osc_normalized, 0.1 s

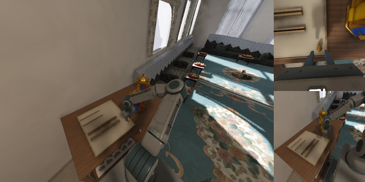R 398 -172 88, 0 0 -100, 1 -100 0, 36. Base. Camera -13 121 795, 58 -54 -61, -68 -74 1

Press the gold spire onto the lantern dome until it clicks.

[0.001, -0.001, -0.046, 0.000, 0.000, 0.000, 0.35, 0.000, 0.000, 0.000]
